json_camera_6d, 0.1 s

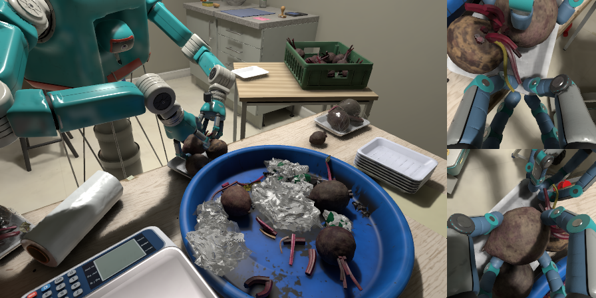R -82 -17 759, 30 48 82, 87 21 -44, 57, tips 0 -35 122, 37 0 123, 0 35 122, -38 0 123. L -52 -27 844, -22 96 -20, -82 -29 -50, 9, tips 0 12 120, 14 0 121, 0 -10 120, -14 0 122. Camera 1203, 0 -82 -57
{"right": {"position": [-0.082, -0.017, 0.759], "rotation": [0.384, -0.853, 0.354, 0.872, 0.210, -0.442], "gripper": 0.057, "thumb": [0.000, -0.035, 0.122], "index": [0.037, 0.000, 0.123], "middle": [0.000, 0.035, 0.122], "ring": [-0.038, 0.000, 0.123]}, "left": {"position": [-0.052, -0.027, 0.844], "rotation": [0.533, -0.051, -0.845, -0.818, -0.289, -0.498], "gripper": 0.009, "thumb": [0.000, 0.012, 0.120], "index": [0.014, 0.000, 0.121], "middle": [0.000, -0.010, 0.120], "ring": [-0.014, 0.000, 0.122]}}

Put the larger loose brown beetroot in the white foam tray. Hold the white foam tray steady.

{"right": {"position": [-0.083, -0.006, 0.765], "rotation": [0.385, -0.853, 0.353, 0.872, 0.210, -0.443], "gripper": 0.042, "thumb": [0.000, -0.025, 0.120], "index": [0.020, -0.002, 0.119], "middle": [0.002, 0.020, 0.118], "ring": [-0.019, -0.002, 0.118]}, "left": {"position": [-0.052, -0.027, 0.844], "rotation": [0.534, -0.049, -0.844, -0.816, -0.289, -0.500], "gripper": 0.006, "thumb": [0.000, 0.011, 0.120], "index": [0.008, 0.000, 0.118], "middle": [0.000, -0.009, 0.119], "ring": [-0.007, 0.000, 0.119]}}
